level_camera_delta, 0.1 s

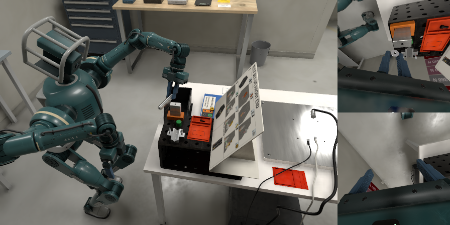R -231 754 540, 0 100 0, 20 0 98, 110. L -17 685 857, -23 92 -31, 82 1 -57, 19. Base. Camera 1022, -3 68 73, 100 4 0

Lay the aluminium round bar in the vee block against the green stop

R500500500500500500500 L514510461500482499489 B500500500
